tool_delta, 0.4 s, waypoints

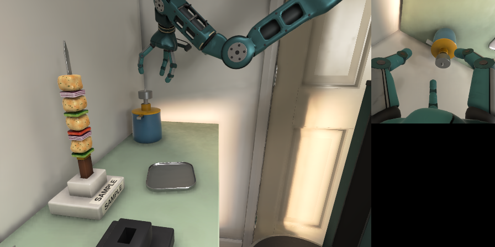R -106 47 768, -28 96 8, -19 2 -98, 99, tips 0 -58 153, 50 29 152, -50 29 152. Camera 294, 0 30 95, 100 0 0

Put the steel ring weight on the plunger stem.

R529463503508495509501t500501500i500501500m499500500
